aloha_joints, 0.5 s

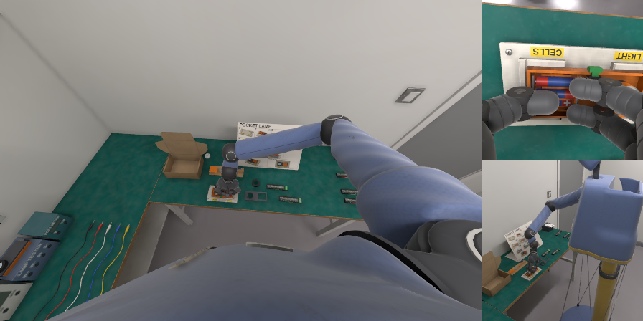R joints 63 22 -104 106 -66 -30 89, 527 41 23, 2 11 -99, 16 98 11, 8, tips 0 -15 154, 15 16 159, -15 15 160. Torso joints 891. Base. Head -5 55. Camera 124 -12 936, 57 -5 -82, -9 -100 0
[1.108, 0.385, -1.813, 1.856, -1.154, -0.529, 1.546, 0.05, 0.000, -0.015, 0.154, 0.015, 0.016, 0.159, -0.015, 0.015, 0.160, 0.891, 0.000, 0.000, 0.000, -0.087, 0.960]

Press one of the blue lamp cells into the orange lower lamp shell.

[1.090, 0.389, -1.816, 1.841, -1.121, -0.539, 1.514, 0.06, 0.000, -0.018, 0.160, 0.015, 0.016, 0.161, -0.015, 0.015, 0.160, 0.889, 0.000, 0.000, 0.000, -0.087, 0.960]
